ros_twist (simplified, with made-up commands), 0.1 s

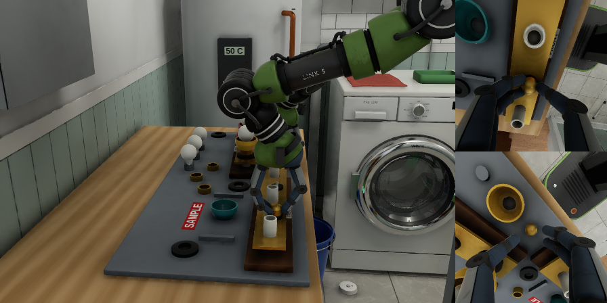R 381 -161 64, 0 0 -100, -79 62 0, 36, tips 0 -27 145, 12 26 147, -12 26 146. L 384 165 76, 0 0 -100, -99 -11 0, 15, tips 0 16 145, 12 -17 146, -12 -16 146. Base. Camera 373 971 470, 12 -94 -33, -99 -13 -1

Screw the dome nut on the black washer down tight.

right_twist: {linear: {x: 0.000, y: 0.000, z: 0.000}, angular: {x: 0.00, y: 0.00, z: 0.00}}
right_gripper: {position: 0.036}
right_thumb: {thumb_x: 0.000, thumb_y: 0.000, thumb_z: 0.000}
right_index: {index_x: 0.000, index_y: 0.000, index_z: 0.000}
right_middle: {middle_x: 0.000, middle_y: 0.000, middle_z: 0.000}
left_twist: {linear: {x: -0.002, y: 0.007, z: -0.002}, angular: {x: 0.01, y: 0.02, z: -2.00}}
left_gripper: {position: 0.001}
left_thumb: {thumb_x: 0.000, thumb_y: 0.000, thumb_z: 0.000}
left_index: {index_x: 0.000, index_y: 0.000, index_z: 0.000}
left_middle: {middle_x: 0.000, middle_y: 0.000, middle_z: 0.000}
cmd_vel: {linear: {x: 0.000, y: 0.000}, angular: {z: 0.00}}
